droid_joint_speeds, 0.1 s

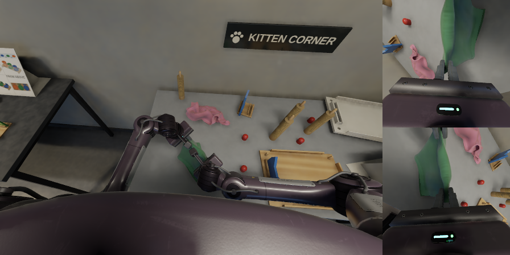R joints 34 36 -97 114 15 -79 34, 361 -41 207, 54 -2 -84, 61 -67 41, 12. L joints 5 5 -9 93 -66 -65 -62, 464 55 206, 22 -34 -91, -61 68 -40, 8. Torso joints 943. Base. Camera 123 6 879, 52 5 -85, 10 -100 0

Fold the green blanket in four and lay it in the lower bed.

[-0.03, 0.19, 0.28, 0.14, -0.31, 0.16, -0.33, 0.94, -0.09, -0.15, 0.21, 0.23, -0.03, -0.12, 0.24, 0.95, 0.004, 0.000, 0.000, 0.00]
